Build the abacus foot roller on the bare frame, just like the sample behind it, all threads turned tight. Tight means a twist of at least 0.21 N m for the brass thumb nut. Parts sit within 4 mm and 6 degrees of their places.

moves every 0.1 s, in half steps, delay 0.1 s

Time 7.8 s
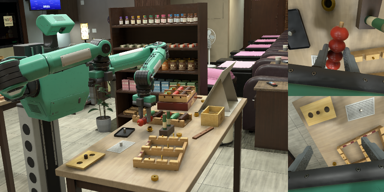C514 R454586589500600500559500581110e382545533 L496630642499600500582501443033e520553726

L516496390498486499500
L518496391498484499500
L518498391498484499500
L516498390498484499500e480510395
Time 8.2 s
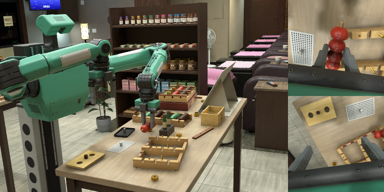C514 R454586590500600500559500581110e382545533 L500630619499600500588501452033e518554704

L515498392499484497500e472506396
L518498391499484497500
L520498392498486499500
L518504396498486499500
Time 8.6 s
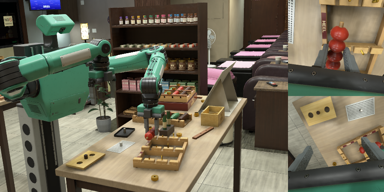C514 R454586589500600500559500581110e382545533 L504630595500600501593501462033e511557683

L517512402498486499500
L511524429498488499500e459530421
L509532459498490499500
L505522487
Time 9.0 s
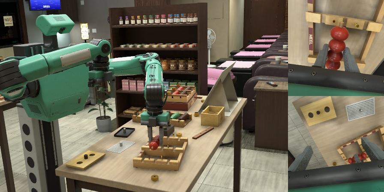C514 R454586589500600500559500581110e382545533 L507634576500600501596501471033e503563667

L503508499
hold
hold
hold
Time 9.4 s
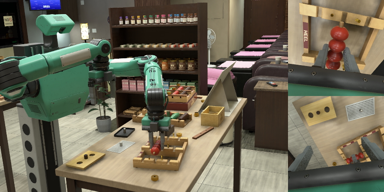C514 R454586589500600500559500581110e382545533 L508636575500600500596500473033e503564667

hold
hold
L500496504
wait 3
L505508503503500499500
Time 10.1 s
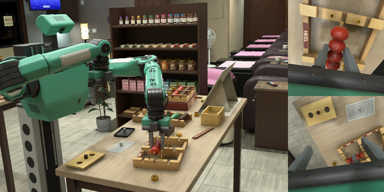C514 R454586589500600500559500581110e382545533 L508636575500600500596500473033e503564667

L511520506
L509530505
L504532505
L499528502
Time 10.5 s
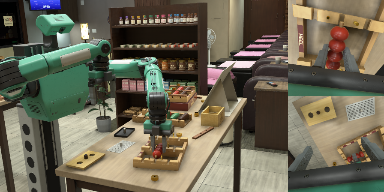C514 R454586589500600500559500581110e382545533 L510642576500600501596500473033e503567666

L499518502
L499508502
hold
hold
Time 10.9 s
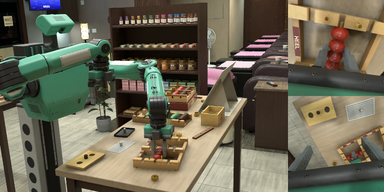C514 R454586589500600500559500581110e382545533 L510644576500600501596500473033e503569666

L498498504500500500510
L498498504500500500508
hold
hold
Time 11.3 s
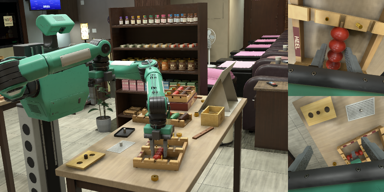C514 R454586589500600500559500581110e382545533 L509644576500600501596500473041e503569666

L499486502
L499462502
L495442518e507464513
L485434544500502500500e521452537
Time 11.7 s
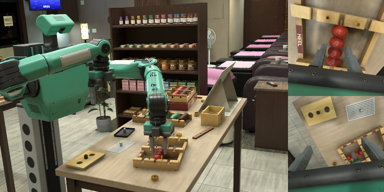C514 R454586589500600500559500581110e382545533 L509638577500600501596500473041e504565668

L474444572500504500500e535456562
L467468594500504500500e540464581
L465490606500504500500e540474590
L463498610502504501500e535482590
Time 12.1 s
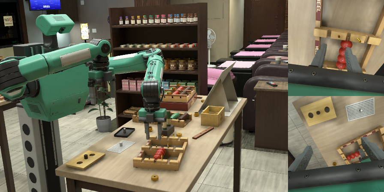C514 R454586589500600500559500581110e382545533 L503631595501600501595499470041e512556685

L461498609502504501500e530488587
L461500609502504501500e525486589
L465500611501504503500
L469500611501504503500
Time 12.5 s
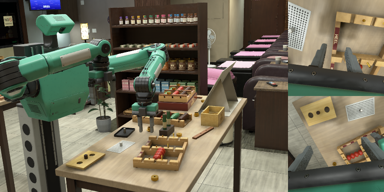C514 R454586589500600500559500581110e382545533 L495631617500600501594500467041e517552704

L477498613500504500500
L486500613500504500500e509496601
L497500614502504501500e503498607
L509500614502504501500e498504613
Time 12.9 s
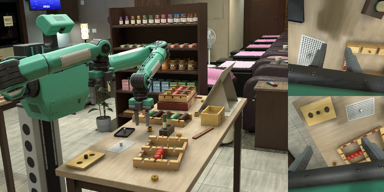C514 R454586590500600500559500581110e382545533 L492630641500600500593500464041e519551726

L518500613502506501500e491512616
L528498611e484514621
L536498609502504501500e476518624
L546498605501504498500e468522617
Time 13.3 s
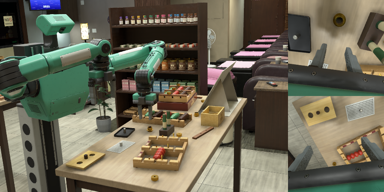C514 R454586590500600500559500581110e382545533 L498630664499600500592501461041e516554752

L552500601501504498500e461524613
L557498597502504501500
L558498598502504501500
L559498596501504498500
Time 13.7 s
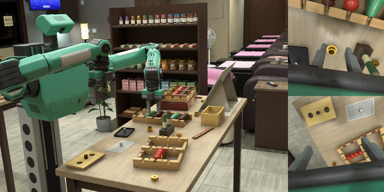C514 R454586590500600500559500581110e382545533 L510630685499600500591501458041e507560776

L559500596501504498500
L558502593503504499500
L548510579
L533520557501502498500
